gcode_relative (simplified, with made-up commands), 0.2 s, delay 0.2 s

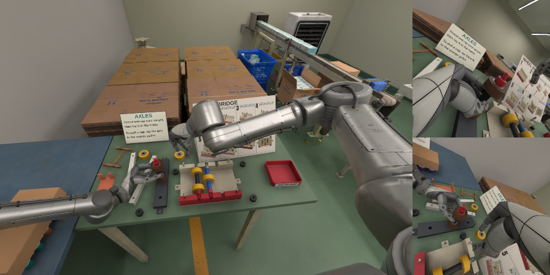R 561 1 195, 0 0 -100, 75 66 0, 19, tips 14 26 135, 16 75 136, 7 47 80, -11 43 71. L 566 111 82, 19 -94 -29, -98 -19 0, 12, tips 16 -36 134, 25 -63 136, 6 -65 135, -11 -47 60. Base. Camera 137 -14 665, 71 -13 -69, -18 -98 0

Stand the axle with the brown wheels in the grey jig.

T1 G91 G1 X2.8 Y42.6 Z-5.4 A0.0 B0.0 C0.0 S19.2
T2 G91 G1 X0.2 Y0.7 Z-0.2 A0.0 B0.0 C0.0 S0.5
T2 M100 (index) -0.6 1.0 -0.6
